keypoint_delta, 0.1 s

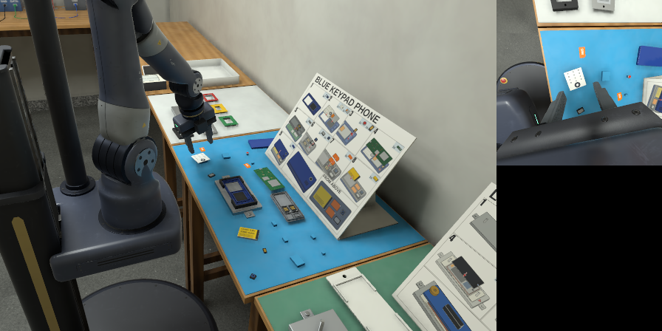R -105 589 1004, 14 96 25, 80 -26 55, 54. Base. Camera 1460, 4 55 84, 100 -7 0

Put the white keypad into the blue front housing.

R514512525477497459479522464 B500500500
